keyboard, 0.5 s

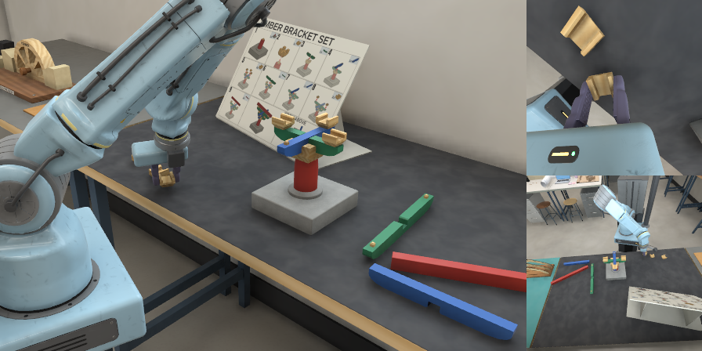R -185 502 1004, -8 97 25, 94 -1 33, 30. Base. Camera 1352, 0 45 90, 100 0 0

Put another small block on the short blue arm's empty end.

> d55 r66 s30 e17 x6
